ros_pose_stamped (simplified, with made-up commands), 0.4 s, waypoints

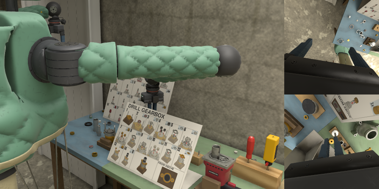R 673 -189 173, 0 0 -100, 84 -54 0, 15. L 625 477 480, 0 0 -100, -3 -100 0, 110. Base. Camera -545 -955 762, 78 53 -32, 57 -82 1
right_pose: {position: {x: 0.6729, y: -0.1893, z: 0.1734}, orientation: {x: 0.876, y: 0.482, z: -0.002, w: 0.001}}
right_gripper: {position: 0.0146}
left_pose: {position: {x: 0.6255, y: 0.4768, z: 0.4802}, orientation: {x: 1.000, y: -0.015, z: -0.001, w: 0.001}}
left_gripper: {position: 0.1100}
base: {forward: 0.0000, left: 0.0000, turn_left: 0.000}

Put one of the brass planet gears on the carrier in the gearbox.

right_pose: {position: {x: 0.5747, y: -0.0590, z: 0.1712}, orientation: {x: 0.876, y: 0.482, z: -0.001, w: -0.001}}
right_gripper: {position: 0.0000}
left_pose: {position: {x: 0.6251, y: 0.4766, z: 0.4794}, orientation: {x: 1.000, y: -0.015, z: -0.001, w: 0.001}}
